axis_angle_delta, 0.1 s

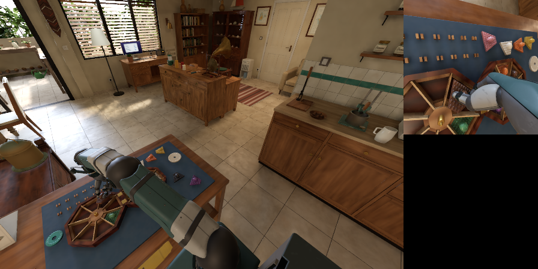R 636 188 936, -53 45 -72, 31 -69 -65, 0, tips 51 43 119, 21 49 121, 5 40 64. Base. Camera 2 113 1650, 57 -55 -61, -70 -72 0

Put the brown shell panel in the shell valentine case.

position: 0.2 -0.1 -1.0; rotation: -0.26 -0.12 0.96 0.3; thumb: -0.4 0.3 0.0; index: 0.0 -0.2 0.0; middle: 0.0 0.0 0.0
base: 0.0 0.0 0.0
